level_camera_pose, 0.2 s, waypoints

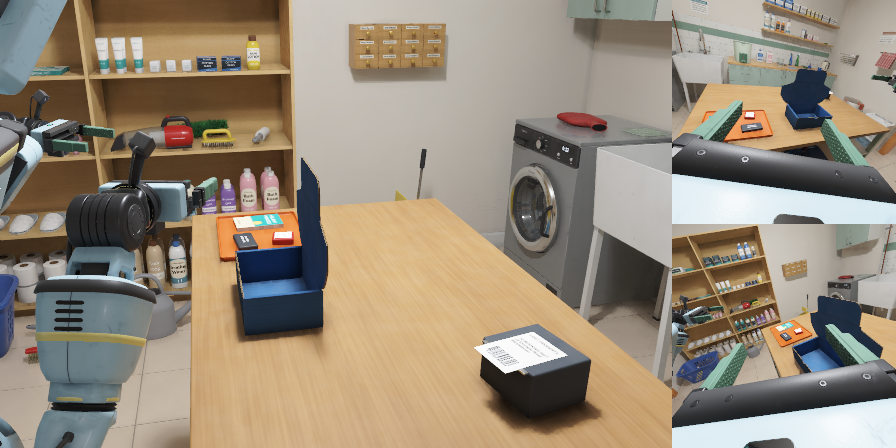R -247 259 887, 12 7 99, 99 -2 -12, 110. L -538 288 1352, 99 7 -14, -15 5 -99, 110. Base. Camera 573, 0 34 94, 100 0 0
R438565472512507599599498488110 L366572588599507486485505401110 B500500500

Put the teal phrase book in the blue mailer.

B483548502
